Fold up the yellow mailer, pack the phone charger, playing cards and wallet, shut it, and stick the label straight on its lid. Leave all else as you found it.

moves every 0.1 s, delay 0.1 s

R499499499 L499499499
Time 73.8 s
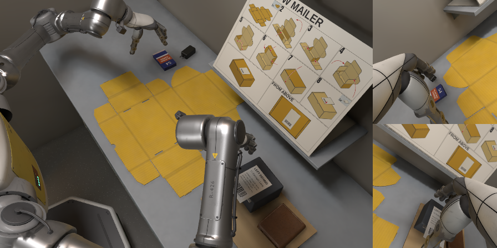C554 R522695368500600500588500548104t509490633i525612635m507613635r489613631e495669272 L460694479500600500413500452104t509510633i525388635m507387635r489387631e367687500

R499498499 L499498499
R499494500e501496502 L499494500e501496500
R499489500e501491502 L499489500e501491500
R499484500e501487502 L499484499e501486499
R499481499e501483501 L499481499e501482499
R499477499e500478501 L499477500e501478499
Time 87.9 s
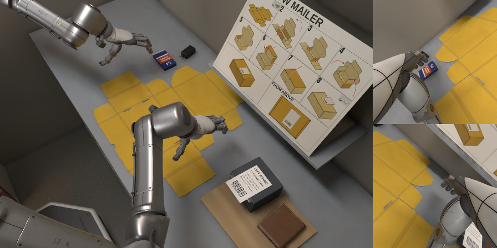C554 R501708385493600494577509563104t506462616i525642613m507642613r489639612e469663284 L438708476492600496413491451104t506539615i525358612m507357612r488356608e335639491

Ri500499501m500499501r500500501 Li500501501m500501501r500501501
R499501500t500502501i500495505m500495505r500496505 L499501499t500498501i500504504m500504504r500505505
R499504500499501500500t501506504i500492508m500492508r500491509 L500503499500499501500t501494503i500508507m500508507r500508508
R499507500498502500500t501508507i500490509m500490509r500489509 L501507499501498502500t501492507i500510509m500510509r500510509
R500509501497503500500t501511509i500489509m500489509r500489508 L501509500501497502500t501489509i500511509m500511509r500511509
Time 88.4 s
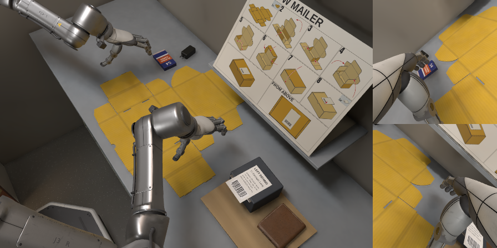C554 R501710385493600493578510562104t506466619i525634620m507635620r489633619e469664285 L439710475491599496414490449104t506534619i525365619m507365619r489364616e337641490

R500511501497503500500t501512508i500489509m500489509r500489508 L501511499501497502500t501488508i500511509m500511509r500511508
R499513502498503501500t501511506i500489508m500489508r500489507 L501513499501497502500t501488506i500511509m500511509r500511508
R499514501498503500500t501508503i500489507m500489507r500489507 L501514499501498502500i500511508m500511508r500511507
R500515501498502500500t501505502i500489506m500489506r500489505 L501515499500498502500i500511507m500511507r500511507
R499515501498502500500t500503500i500489505m500489504r500489503 L500515500500498502500t500498500i500511505m500511504r500511505
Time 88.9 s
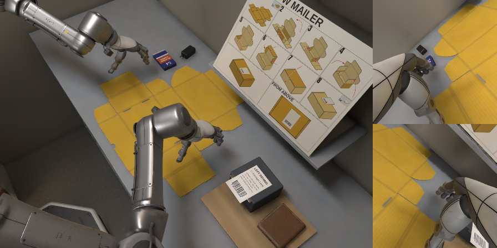C554 R501717386492599489581513557104t508482629i525617632m506617633r489615630e467667289 L440717476487599496417487445104t508518629i525382632m507382633r489382628e340645488

R500515500t500504502i500489503m500489502r500489501 L500515499t500497501i500511503m500511502r500511503
R500516500t501507504i500490501m500489501r500494500 L500516500t501493504i500511502m500511501r500511501
R499518500t501509504m500494500r500496500 L500518499t501491504m500506500r500506500
R499517500t501511503i500497500m500497500 L500516499t501490503i500504500m500504500r500504500
R499513500t502511501m500499500 L500513499t502490502
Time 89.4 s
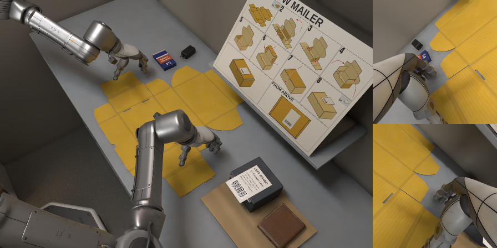C554 R501727386491599487581514556096t509492633i525604635m506604635r489605631e465671291 L440727475486599496418486445096t509508633i525396636m506396635r489395631e342651485

R499507500t500506502i500496501m500497500 L500508499t500496501i500504500m500503500
Rt500497500i500500501m500499500 Lt500502500i500499500m500501500
Rt500501500i500501500m500501500 Lt500498500i500499500
Rm500501500 Lt500492501i500503500m500501500
Lt500484502i500509501m500504501
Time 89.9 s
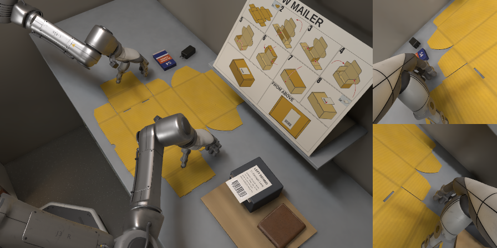C554 R501729386492599488581514556089t510498634i525603636m506603635r489604631e464671291 L440729475486599496418486445088t510502634i525398636m506398635r489396631e342652484

Lt500502500i500499500m500499501
R499502500 L499502500t499504499m500498500e504499500
R499506500 L499506499
R499510499 L499508499
R499511499e499501503 L499510498
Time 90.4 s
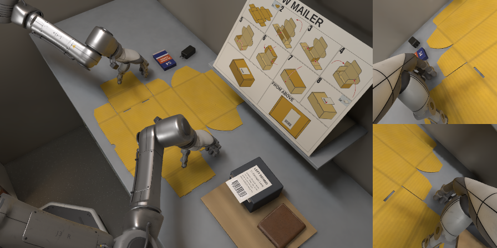C554 R501731387491599488581514556088t510499634i525603635m506603635r489604631e463673292 L440731475486599496418486444088t510501634i525397636m506397635r489396631e342653484

R498510499 L499510498
R498508499 L499508499
R498506499 L499506499
R499503500 L499504498
R499501500 L499502498
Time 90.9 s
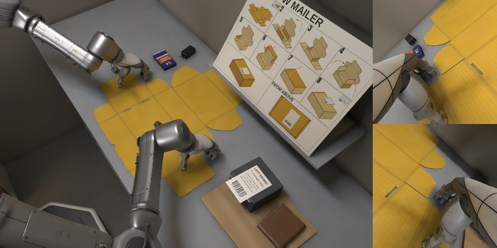C554 R501736387492599488582514556088t510499634i524603635m506603635r489604631e462673292 L440736475486599496418486444088t510501634i524397636m506397635r489396631e343655483

L499501499
hold
R499501500i501500500
Li501500500
R495501499 L497501496
R489500499 L495500491
R485500497 L492500487500500501500i501501500
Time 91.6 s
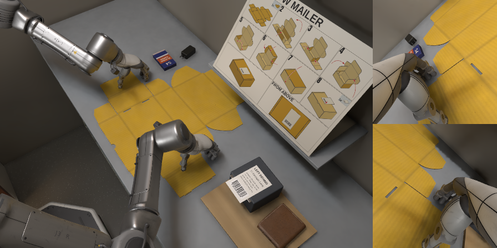C554 R500736387492599488582513556089t510499634i525604635m506603635r489604631e461674291 L440736474487599496418487444089t510501634i525396635m506397635r489396631e342656482

R484500494 L489500486
R483500491 L486500488
R483500489i500498500 L485500489i500502500
R482500488i500497501 L484500489i500503500
R481500488499501501500 L482500489e491499502
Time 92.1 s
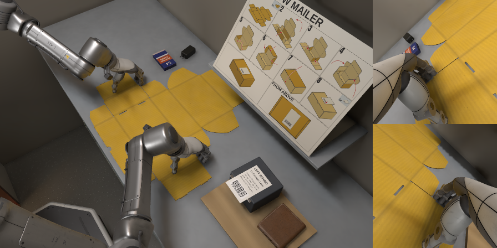C554 R491736383492599488582513556089t510499634i525604635m506603635r489604631e458677286 L434736468486599497418487444089t510501634i525396635m506397635r489396631e337658482

R481500487i500497501 L481500488500501501500e491499502
R480500486i500497500 L481500487i500501501e490500501
R478501484 L480500486e488502501
R477501483500501500500i500497500 L479500485e487502500
R476500483 L478500484499501500500e486502500
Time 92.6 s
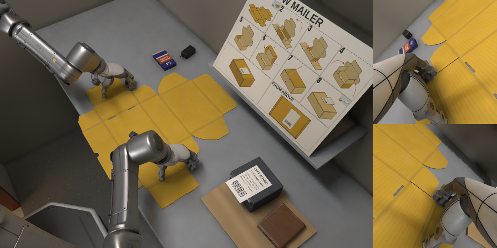C554 R481736376492599488582513555088t510499634i525603635m506603635r489604631e453679278 L424736461486599497418487445089t510501634i525396635m506397635r489396631e330658483

R477500483 L478500484
R478500483499500501500i500499500e493501486 L479500485500501501500
R478500483e493500486 L480500484
R479500483i499500500e492501486 L481500484
R479500484500501501500e491502487 L481500485
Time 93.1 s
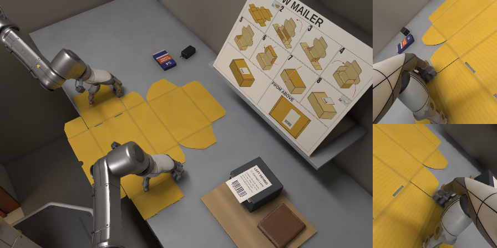C554 R469736367492599488583513555088t510499634i525602635m506603635r489604631e448680269 L413736453486599497417487446088t510501634i525397636m506397635r489396631e322660482

R483500487e492501490 L484500488
R488500490e495500494 L488501491i499502500
R493500494499500500500i500500501 L494501495
L498500498
Ri501499501
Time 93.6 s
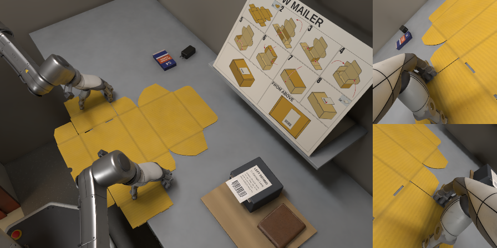C554 R463736362491599488583513554089t510499634i524604636m506603635r489604631e445680265 L407736448486599497417487446088t510501634i525397635m506397635r489396631e319661482

hold
Rt500498500i501500500m500502500r500501500 Lt500501500i500502500m500501500r500501500
R501497500t499495500i500505500m500505501r500505500 L499496501500501500500t500498500i500504500m500504500r500504500
R503493500t499492499i500508499m500509500r500507500 L500491503t501497500i500505500m500505500r500505500
R503490501500499500500t499493499i500509498m500508500r500507500 L501487502i500505500m500505500r500505500
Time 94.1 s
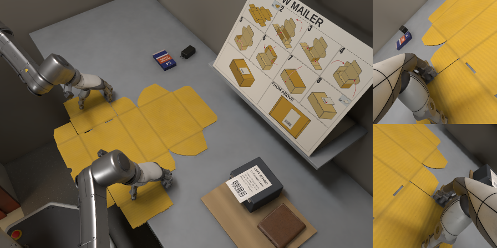C554 R464734362491599488583514554099t509494634i525609636m506608636r489609631e446680265 L407734449486599497416487447083t510500634i524401635m506400635r489400631e319659482

R500489502500498500500i500504499r500505500 L502487500502501499500t501497500i501505500m500505500r500505500
R493490506501493499500 L502489496506506494500t501497500i501505500m500505500r500505500
R486491513503486499500 L502492490511511489500t501497500i500505500m500505500r500505500
R479492519504479498500 L501495485514516484500t501497500i500505500m500505500r500505500e486510493
R475493524505474498500 L501496482516519480500t501497500i500505500m500505500r500505500e481511491
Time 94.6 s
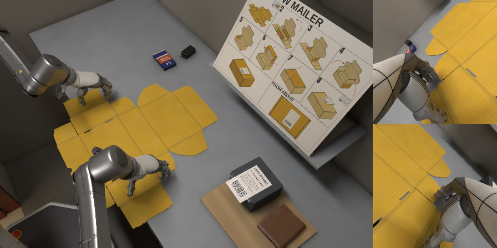C554 R459730367495599490571510570104t509489633i525613635m506613635r489614631e449678266 L410729446501599512409506459071t511495634i525409635m506408635r489408631e316661481

R474494527506471499500 L502498481516521479500t501496500i500505500m500505500r500505500e479510491
R475496528506471500500 L502500481514522482500t501496500i500505500m500505500r500505500
R478498527505473501500 L499501480512522486500t501496500i500505500m500505500r500505500
R481499527504474502500 L496501479511521490500t501496500i500505500m500505500r500505500
R481500528503473503500 L490502476511521492500t501496500i500505500m500505500r500505500e492497501
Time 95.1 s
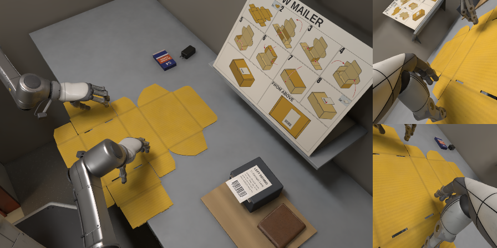C554 R447728382499600497527503596104t509489633i525613635m506613635r489614631e457674273 L412728437537588529408539502057t512489634i525416635m506416635r489415631e307664478

R481500529503471503500 L484503473512522493500t501495500i500505500m500505500r500505500
R482501529503471503500e529479534 L478502470512523492500t501495500i500505500m500505500r500505500
R482501529503472503500e528476538 L474503468512523492500t501495500i500505500m500505500r500505500
R484501526502475503500 L472503468510523492500t501495500i500505500m500505500r500505500
R487501523501479502500 L471504470509522493500t501495500i500505500m500505500r500505500
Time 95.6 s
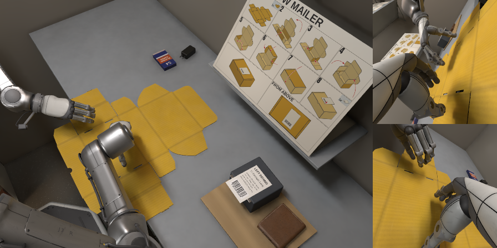C554 R437729398496600499476500597104t509489633i525613635m506613635r489614631e470663291 L401728421561574528424546546042t513482634i525424635m506424635r489423631e302662478

R490503517501485502500 L466506470509521495500t501495500i500505500m500505500r500505500e497490506
R493504511501490502500 L461507468509521496500t501495500i500505500m500505500r500505500e500490507
R496507506501494501500 L459508468508521496500t501495500i500505500m500505500r500505500
R497511503500497500500 L459510469509520497500t501495500i500505500m500505500r500505500
R497513503500498500500 L465512472509518498500t501495500i500505500m500505500r500505500
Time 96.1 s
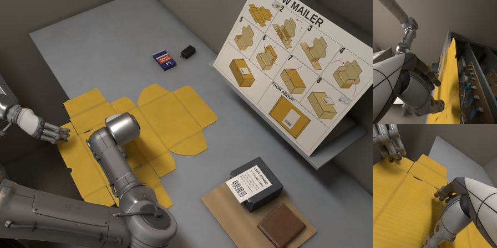C554 R433733404495600499459499591104t509489633i525613635m506613635r489614631e473660301 L382732405575564514451540577026t514474634i525432635m506431635r489431631e299659480

R498515502 L474513477508516498500t501495500i500505500m500505500r500505500
R499512500 L484516481508515497500t501495500i500505500m500505500r500505500
R499508500501499500500 L491520483508514497500t501495500i500505500m500505500r500505500
L495520486507511498500t501495500i500506500m500505500r500505500
R500506498498500500500 L497516490505508499500t501495500i500506500m500505500r500505500
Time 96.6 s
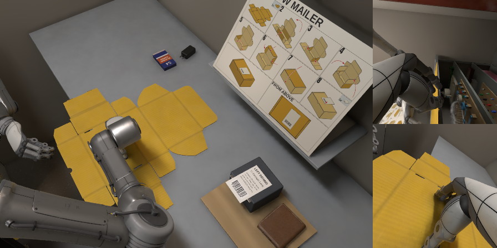C554 R433737405495600501458497590104t509489633i525613635m506612635r489614631e472662302 L374741394581558504474530592011t516467634i525440636m506439635r489439631e305662478

L499510494503505500500t501496500i500505500m500505500r500505500
Rm500502501 Lt501496501m500504500r500504500
Rm500503501 Lt501496501
Rt500501500 L499499500500500500500t501495500
Lt501493500
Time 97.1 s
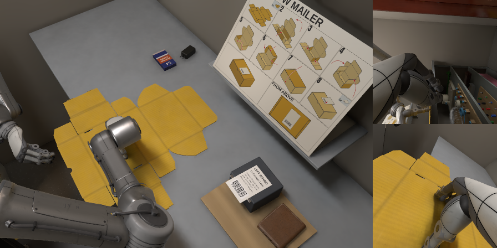C554 R433737405494600501458497591104t509489633i525613635m507612635r489614631e472662302 L374743393581558502478527594000t517460635i525445636m506445635r489445631e307664478

Rm500503501 L500500500t501495498i499502499m500501499
Rt500502501 L505512499t501486495i498508497m500504498
L510528499t503475488i497514493m500508496
Rm500504501 L513529501t502476490m500507497
L514519504t501486495i497508497m500503499
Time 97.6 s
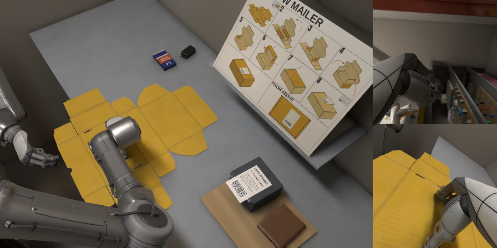C554 R433737405494600501458497591104t509489633i525613635m507612635r489614631e472662302 L377752393582558501479528594000t518453633i527446635m507448634r489445631e312669475

Rm499504501 L514506506t501497499i497502499m499500500
L512498507t500501500i498501500m499499501
Rm499504500 L507490503500499501500m500499500
Rm499505500 L502482499499499502500
L501476496498500503500t500499499
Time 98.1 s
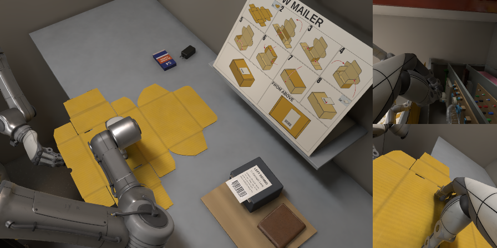C554 R433737405494600501458496591104t509490633i525613635m507612635r489614631e472662302 L382750395581559502477528593000t518455634i525444636m506446635r489445631e314667477

L503472496498500503500
L508469496497500504500
L513468498497500504500
Rm499505500 L518469501497500504500
L522472505496500505500t500498500
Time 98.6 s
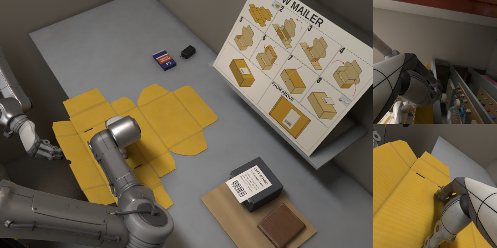C554 R433737405495600501458497591104t509489633i525613635m506613635r489614631e472661302 L386735394576565499475530592000t518456633i525445636m506446635r489447630e313659482

L525478508496500506500
L527483510496500506500
L527488512495500506500i499502499
L527493514495500506500t500498499
L526499515496500507500
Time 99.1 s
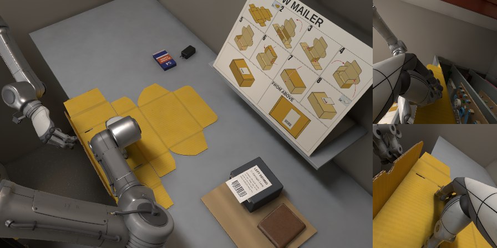C554 R433737405495600501458497591104t509489633i525613635m506615635r489614631e472662302 L399728400568573493471535589000t518456634i525445636m506446635r489447630e325649488

Rm501502501 L524503514496500507500t500497499i499503499
Rm501501501 L519506511496500506500
L515507509497500505500t500497500
L510506506498500504500i500503499
Rm501500501 L505503503
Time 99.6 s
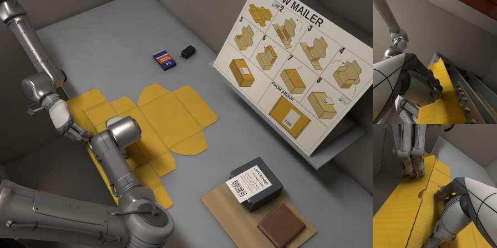C554 R433737405495600501458497591104t509490633i525613635m506615635r489614631e472662302 L407730405560579488468538587000t518455634i525445636m506446635r489446631e340642489

L502502502
Rm501499501 L501502501500500501500
Lm500501500
Lt501490496i498507497m500503499
Rm501498501 L498500500501500499500t502478490i496514494m499506497
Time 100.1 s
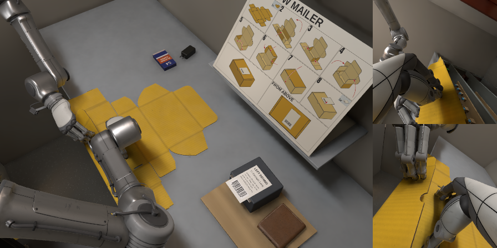C554 R433737405495600501458497591104t509489633i525613635m506615635r489614631e472662302 L408730405560579488468538587000t518455634i525445636m507446635r489446631e341641489

L495497499502500498500t504469484i495519491m499509495
Rm501497501 L488495497503500497500t503471485
L481494495504500494500t503472485
L473496494504500492500t503474486m500505497
Rm501497501 L468499494504500492500t503474486
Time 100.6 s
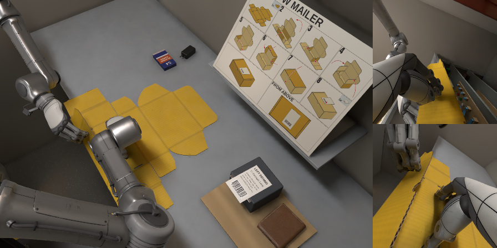C554 R433737405495600501458497591104t509489633i525613635m506615635r489614631e472662302 L400728403566575492471535589000t519450632i526444636m506451632r489444632e329645489

Rt500502501m501496501 L465503497505500493500t503475487m500504498
L465507501504500493500t504480490i495516493m500502499
Rm501496501 L469510504503500494500t502488494i496512495m499500500
Rm501496501 L474511506503500496500t501497497i497506497m500497501
L483508504502500498500t499505500i498502499m500496502
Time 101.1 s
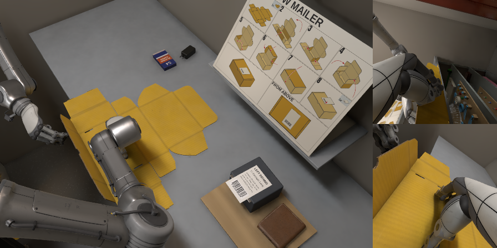C554 R433737405495600501458497591104t509489633i525613635m506614635r489614631e472662302 L384731405574567497475532591000t518451632i526444636m506450633r489444632e314647488

Rm501495501 L492504501m500496502
Rt500503501 Li500502500m500496502
Rm501495502
hold
Rt500504501m501494502
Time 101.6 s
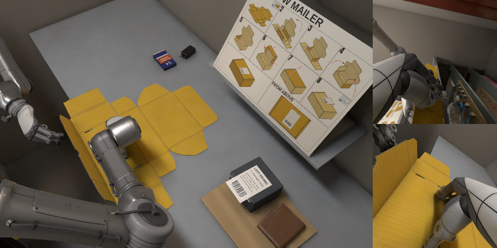C554 R433737405495600501458497591104t509489633i525613635m506614635r489614631e472662302 L382732405574567498475531592000t518456632i526445636m506446635r489445632e313648488

Lt500499500
L502500499
Lt502491497i498506497m500502499
Lt504481493i497511495m500505498
Rm501493502 Lt502490497i498506498m500503499
Lt500501500i499501500m501500500
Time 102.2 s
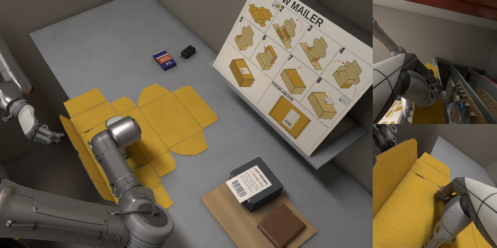C554 R433737405495600501458497591104t509489633i525613635m506614635r489614631e472662302 L382733405574567498475531592000t518452632i527445636m506447635r489445632e314648488

Rt501504501 L498501503
L492506514t500502500
Rt501505502m501492502 L488510524
L487512530
L492509529499500501500t500499500
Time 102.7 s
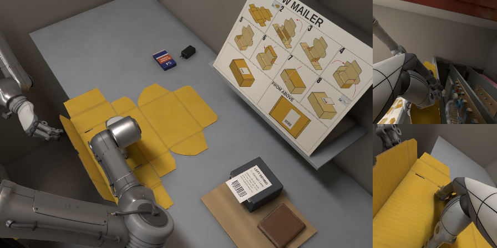C554 R433737405495600501458497591104t509489633i525613635m506614635r489614631e472662302 L378736414575567498475532592000t518456632i525445636m507447635r489445632e314643490

L501502523498501502500
L511494516497501503500
L518490514495502505500
Rm502492501 L523488512493503506500
L527488507491503506500
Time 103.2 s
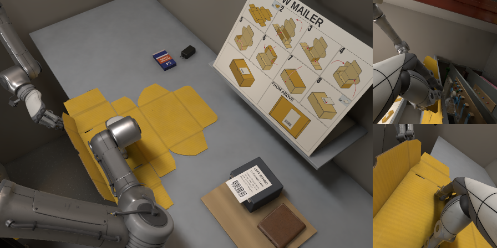C554 R433737405495600501458497591104t509489633i525613635m506614635r489614631e472662302 L383734424570571489476537589000t518455633i525445636m507447635r489445631e325634493

L528489501490503507500
Rm501491502 L524490496490503507500t500499500
Rt501506502 L520491492490503507500
L516492490491502507500
L512493488493501507500
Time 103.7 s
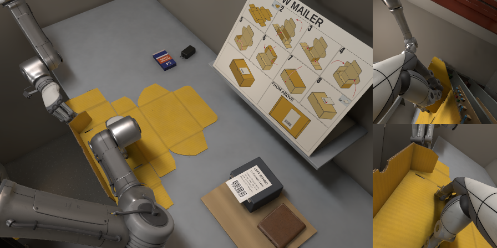C554 R433737405495600501458497591104t509489633i525613635m507614635r489614631e472662302 L395729422560575473474550582000t518455633i525445636m507447634r489446631e341628493

L509494489496501505500
L505495490498500504500
L500498495500500501500i499502499
L494501501501500498500
L489503509502500496500
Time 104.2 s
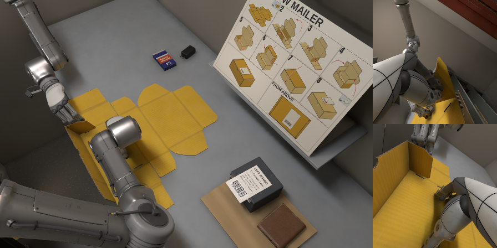C554 R433737405495600501458497591104t509489633i525613635m507614635r489614631e472662302 L396728419556577469473552581000t518456633i525445636m507447634r489445631e344627493

Rm500490502 L486502515503500496500
L486499520
L489497520t500498500
L495498512i500503499
hold
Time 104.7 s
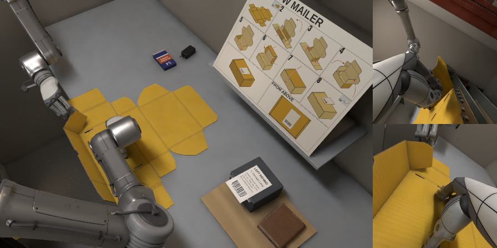C554 R433737405495600501458497591104t509489633i525613635m506613635r489614631e472662302 L390728428559575471474551582000t518455633i525444636m507447635r489445631e339624494

hold
Rm501490501 L500499499
R500499499500500500500
hold
Rm500496501
Rm499505500
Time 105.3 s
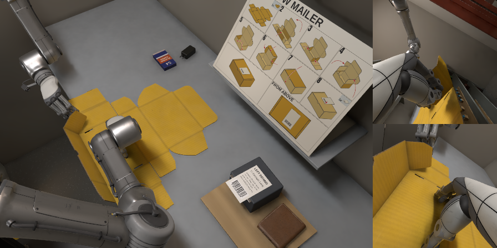C554 R433737405495600502458496591101t509492634i525613635m507605636r489614631e472662302 L390728428559576471474551582000t518455633i526445636m507446635r489445631e339624494

Rm499507500
R500499499500500500500t500502500m499508499
Rt500501500m500506499
Rm500503499
Rt500499500m500501500
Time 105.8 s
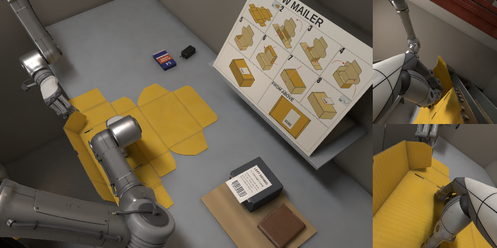C554 R434737405495600501458497591104t509493634i525613635m506613635r489614631e472661302 L390728428559576471474551582000t518455633i526445636m507446635r489445631e339624494

Ri500498500m500498500r500498500
Rt499496499i500502499m500501499r500502499 L498497501502497501500t498509502i501492502m500490502r499489502
R499500499t499495498 L497493505505492503500t493539503i504461502m502455502r499455501
R498501498t499495498 L496488510508487505500t489575488i502432490m502426488r500424485
R497501497498500500500t500496498 L496486513510484507500t490571481i499427475m499427478r500428474
